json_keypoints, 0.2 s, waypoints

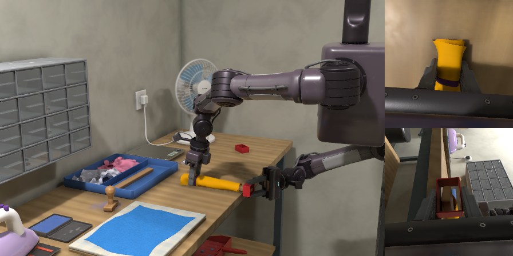R 357 -39 833, 56 83 0, 0 0 100, 38. L 570 -39 835, 17 0 -99, -1 -100 0, 33. Base. Camera -15 1361 1405, 38 -90 -24, -92 -38 -1
{"right": {"points": [290.5, -138.6, 833.2, 357.3, -38.9, 804.6, 357.2, -39.0, 862.2]}, "left": {"points": [548.9, -39.2, 953.6, 569.3, -65.9, 835.3, 569.9, -12.6, 835.4]}, "base": [0.0, 0.0, 0.000]}

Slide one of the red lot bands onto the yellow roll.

{"right": {"points": [290.6, -138.6, 833.5, 357.5, -38.8, 806.3, 357.3, -38.9, 861.1]}, "left": {"points": [543.2, -38.9, 952.7, 563.7, -64.7, 834.5, 564.3, -13.5, 834.5]}, "base": [-0.1, -0.1, 0.000]}
